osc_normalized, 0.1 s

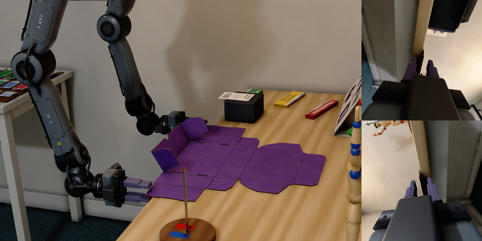R 189 -242 1, 100 0 0, 0 0 -100, 30. L 190 246 2, 100 0 0, 0 0 100, 30. Base. Camera 809 -1534 730, -34 87 -35, 94 35 -5

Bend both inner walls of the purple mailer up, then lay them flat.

[0.008, -0.002, -0.002, 0.000, 0.000, 0.000, 1.00, 0.009, -0.003, -0.003, 0.000, 0.000, 0.000, 1.00, 0.000, 0.000, 0.000]
